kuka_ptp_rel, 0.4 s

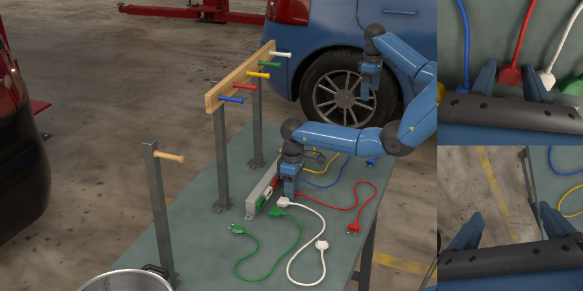R joints 16 21 94 0 -115 -16, 531 -341 158, 0 0 -100, 0 100 0, 94. L joints -3 25 60 0 -86 10, 582 191 14, 0 0 -100, -12 99 0, 46. Torso joints 766. Base. Camera -31 1432 980, 51 -71 -49, -83 -55 -6

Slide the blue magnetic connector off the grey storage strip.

R: PTP_REL {A1 0.01, A2 0.09, A3 -0.22, A4 0.00, A5 0.09, A6 -0.01}
L: PTP_REL {A1 -0.84, A2 0.41, A3 6.22, A4 -0.01, A5 -6.66, A6 0.82}
